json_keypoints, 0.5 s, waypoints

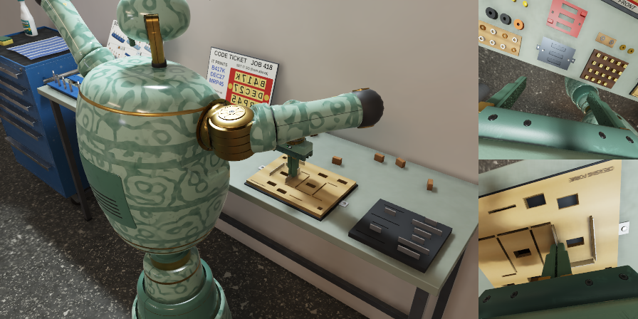R 402 -160 918, 0 0 -100, -1 100 0, 1. L 336 461 1234, 0 0 -100, 15 -99 0, 110. Base. Camera -529 -812 1692, 61 58 -54, 67 -74 -3
{"right": {"points": [402.2, -160.2, 1038.4, 402.5, -170.7, 918.4, 402.2, -149.7, 918.4]}, "left": {"points": [336.1, 460.8, 1353.9, 345.7, 396.2, 1234.1, 326.8, 524.8, 1233.8]}, "base": [0.0, 0.0, 0.000]}

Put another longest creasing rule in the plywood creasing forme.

{"right": {"points": [402.4, -160.1, 1030.2, 402.6, -170.2, 910.2, 402.3, -150.2, 910.2]}, "left": {"points": [336.3, 460.7, 1353.9, 345.9, 396.1, 1234.1, 327.0, 524.7, 1233.8]}, "base": [0.1, 0.1, 0.000]}
